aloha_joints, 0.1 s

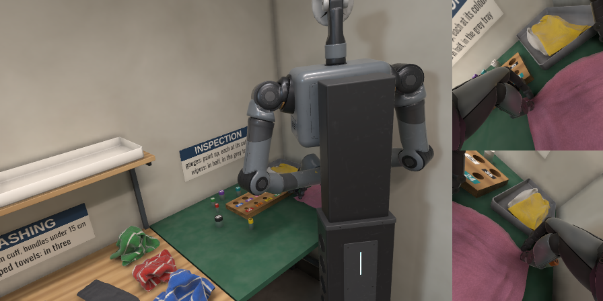R joints -4 17 -36 98 13 -49 -3, 457 -69 17, 0 0 -100, 79 62 0, 0, tips 17 34 123, 24 50 124, 6 44 66, -13 41 59. L joints -12 21 -59 102 -36 -83 102, 332 89 15, 0 -2 -100, -79 -61 1, 0, tips 17 -36 122, 24 -54 123, 6 -45 63, -14 -43 56. Torso joints 789. Base. Camera -1007 341 770, 94 4 -34, -1 -99 -13
[-0.207, 0.358, -1.037, 1.772, -0.625, -1.451, 1.783, 0.00, 0.017, -0.036, 0.122, 0.024, -0.054, 0.123, 0.006, -0.045, 0.063, -0.014, -0.043, 0.056, -0.067, 0.288, -0.627, 1.718, 0.230, -0.854, -0.053, 0.00, 0.017, 0.034, 0.123, 0.024, 0.050, 0.124, 0.006, 0.044, 0.066, -0.013, 0.041, 0.059, 0.789, 0.000, 0.000, 0.000]

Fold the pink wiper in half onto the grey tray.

[-0.205, 0.358, -1.036, 1.767, -0.624, -1.449, 1.784, 0.00, 0.018, -0.040, 0.121, 0.024, -0.053, 0.122, 0.006, -0.045, 0.063, -0.013, -0.043, 0.056, -0.065, 0.287, -0.627, 1.709, 0.231, -0.849, -0.054, 0.00, 0.018, 0.042, 0.121, 0.024, 0.043, 0.122, 0.006, 0.045, 0.064, -0.013, 0.042, 0.057, 0.788, 0.000, 0.000, 0.000]
